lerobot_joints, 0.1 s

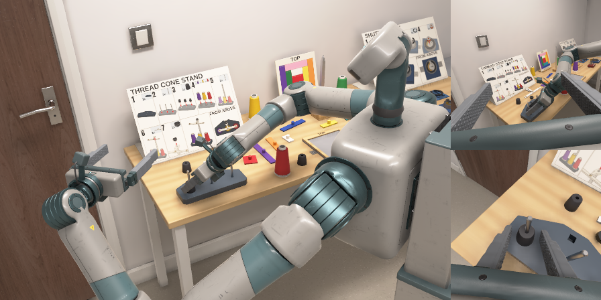R joints 77 16 -96 104 -148 82 91, 694 20 51, 68 5 -74, 7 -100 0, 52. L joints 33 46 18 106 -63 83 -30, 557 340 395, 36 -93 -9, -93 -37 3, 128. Torso joints 630. Base. Camera -315 947 1019, 57 -63 -52, -76 -64 -6
{"right_j1.pos": 77.2, "right_j2.pos": 16.2, "right_j3.pos": -96.1, "right_j4.pos": 103.9, "right_j5.pos": -147.6, "right_j6.pos": 82.0, "right_j7.pos": 90.9, "right_grip.pos": 41, "left_j1.pos": 32.5, "left_j2.pos": 45.5, "left_j3.pos": 17.6, "left_j4.pos": 106.2, "left_j5.pos": -62.7, "left_j6.pos": 83.2, "left_j7.pos": -29.8, "left_grip.pos": 100, "t1.pos": 629.9, "forward.pos": 0.0, "left.pos": 0.0, "turn_left.pos": 0.0}

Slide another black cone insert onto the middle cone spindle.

{"right_j1.pos": 80.8, "right_j2.pos": 17.2, "right_j3.pos": -94.5, "right_j4.pos": 111.0, "right_j5.pos": -143.8, "right_j6.pos": 87.2, "right_j7.pos": 92.5, "right_grip.pos": 41, "left_j1.pos": 32.4, "left_j2.pos": 45.5, "left_j3.pos": 17.6, "left_j4.pos": 106.3, "left_j5.pos": -62.7, "left_j6.pos": 83.2, "left_j7.pos": -29.8, "left_grip.pos": 100, "t1.pos": 630.1, "forward.pos": 0.0, "left.pos": 0.0, "turn_left.pos": 0.0}
